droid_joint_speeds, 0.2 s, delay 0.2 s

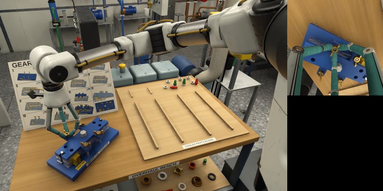R joints 59 49 -70 97 69 -88 162, 585 -295 941, 0 0 -100, -45 -89 0, 11, tips 0 -13 199, 9 7 199, -11 4 199. Torso joints 499. Base. Camera 244 213 1483, 9 -82 -56, -99 -12 1

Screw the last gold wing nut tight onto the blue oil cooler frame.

[0.13, 0.00, -0.09, -0.01, 0.10, -0.03, -1.71, 0.91, 0.000, -0.008, 0.000, 0.009, 0.003, -0.002, -0.013, 0.006, 0.000, 0.000, 0.000, 0.000, 0.00]
